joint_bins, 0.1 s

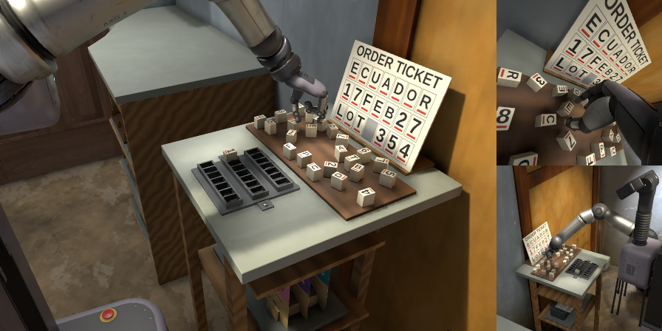R joints 116 -3 32 77 93 49 -73, 605 -8 856, 0 1 -100, 88 -47 0, 19, tips 12 17 104, 13 62 106, 5 36 62, -8 34 55. Torso joints 730. Base. Camera 210 -701 1261, 28 78 -55, 93 -36 -2

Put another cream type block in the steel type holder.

128 128 128 127 128 128 127 61 128 128 128 128 128 128 128 128 128 128 128 128 128 128 128 128
